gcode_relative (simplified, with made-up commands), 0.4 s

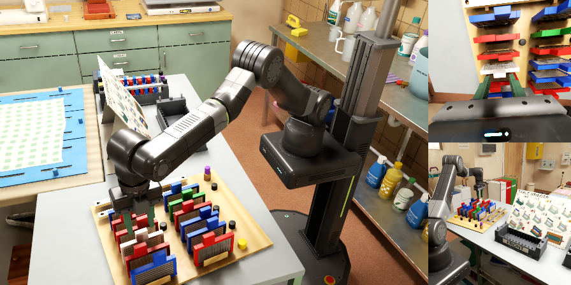R 696 312 970, 0 0 -100, -99 -15 0, 42. Base. Camera 730 931 1630, -27 -78 -57, -95 31 3

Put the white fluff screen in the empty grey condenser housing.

G91 G1 X-0.3 Y-2.0 Z-25.5
